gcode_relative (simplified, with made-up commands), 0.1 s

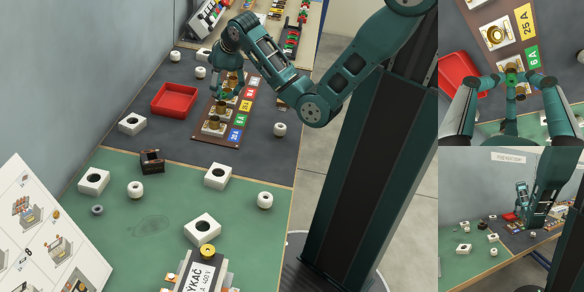R 97 -422 86, 1 0 -100, 34 94 0, 21, tips 0 -19 152, 18 10 152, -14 8 151. Base. Camera 914 274 749, -60 -50 -62, -69 72 8

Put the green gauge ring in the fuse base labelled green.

G91 G1 X-0.3 Y-0.6 Z-0.8 A0.4 B0.3 C-0.2 S5.9
